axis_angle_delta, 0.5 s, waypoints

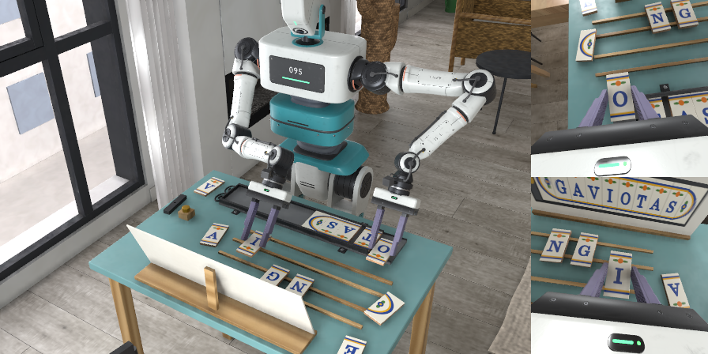R 554 88 64, 64 0 -77, 0 -100 0, 54. L 389 427 54, 53 -1 -85, -1 -100 0, 54. Base. Camera 1721 925 1168, -71 -48 -52, -54 84 -4

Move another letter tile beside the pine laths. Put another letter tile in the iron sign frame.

right position: -0.2 1.0 -1.1; rotation: 0.35 -0.26 -0.90 0.1; gripper: 4.5
left position: 0.0 0.0 0.0; gripper: 4.5
base: 0.0 0.0 0.0
